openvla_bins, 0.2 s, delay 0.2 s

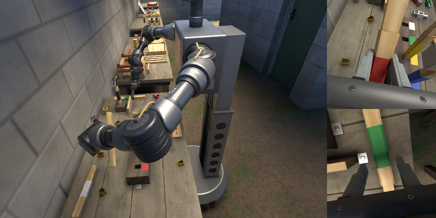R -260 -132 1487, -21 80 56, -10 -58 80, 52. L -257 117 852, 0 -3 100, 100 -6 0, 29. Base. Camera 818, -5 -80 -59

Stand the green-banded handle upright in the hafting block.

128 128 128 128 128 128 121 149 135 107 157 125 128 0 128 128 128
